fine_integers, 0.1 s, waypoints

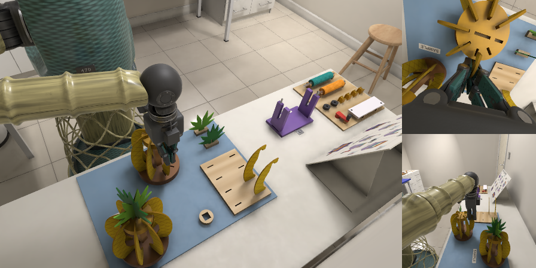R 619 154 157, 2 0 -100, -18 98 0, 2. Camera 1047 52 760, -59 27 -76, 36 93 5
61861,15398,15673,-2752,31133,9,225

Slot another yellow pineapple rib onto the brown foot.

61706,15285,15131,-2761,31258,10,0
